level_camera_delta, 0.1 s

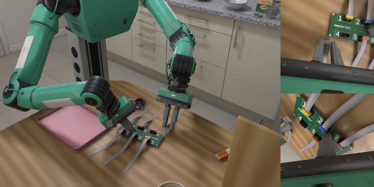R -41 633 720, 48 86 15, -81 51 -28, 0. L 85 619 721, -23 87 -44, -88 0 47, 16. Camera 1502, -1 56 83, 100 2 0

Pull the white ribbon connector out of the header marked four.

R500514501501500502501 L504511499500500500484
